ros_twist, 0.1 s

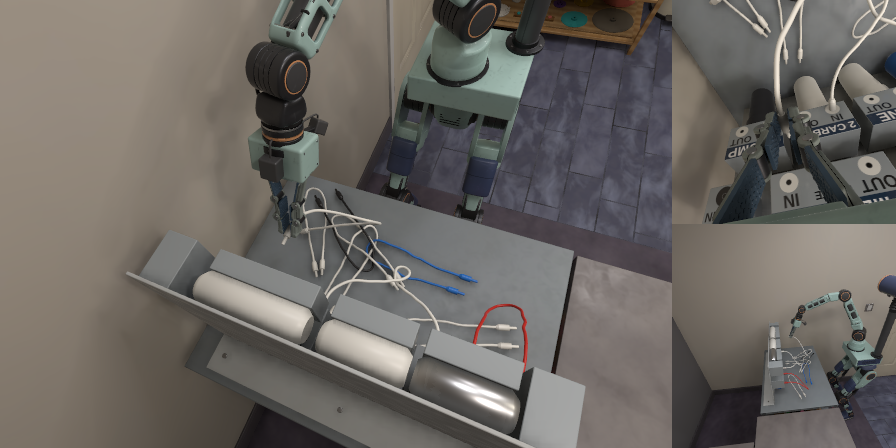R 610 -152 316, 37 0 -93, -1 100 0, 12. Base. Camera 858 149 948, -38 -30 -87, -40 90 -14

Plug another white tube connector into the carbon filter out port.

twist: {linear: {x: 0.090, y: 0.078, z: -0.224}, angular: {x: 0.00, y: 0.00, z: 0.00}}
gripper: {position: 0.000}
cmd_vel: {linear: {x: 0.000, y: 0.000}, angular: {z: 0.00}}
